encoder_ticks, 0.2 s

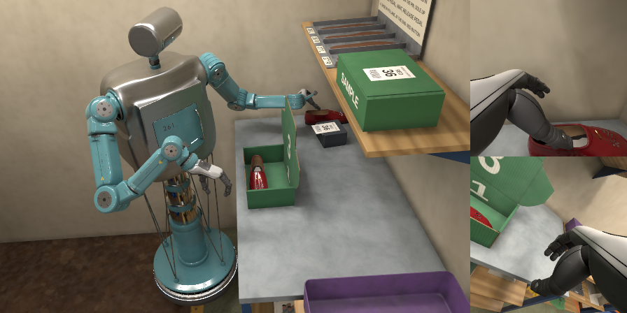R joints 37 25 -41 128 31 -89 25, 420 -62 1044, 9 6 -99, 81 58 11, 51, tips 15 13 124, 21 80 125, 4 80 125. L joints -15 32 37 97 -29 -92 134, 183 747 973, 20 72 -66, 88 -43 -20, 89, tips 15 6 124, 21 -99 126, 4 -99 125. Torso joints 393. Base. Camera 1235 -591 1901, -64 49 -60, 65 75 -8
2473,2331,1577,3509,2398,1030,2328,51,15,13,124,21,80,125,4,80,125,1877,2413,2466,3157,1720,1007,3571,89,15,6,124,21,-99,126,4,-99,125,393,0,0,2048

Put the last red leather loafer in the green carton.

2472,2331,1577,3509,2398,1031,2328,51,15,14,124,21,79,124,4,80,125,1999,2506,2442,2963,1803,1033,3490,89,15,5,124,21,-99,126,4,-99,125,393,0,0,2048
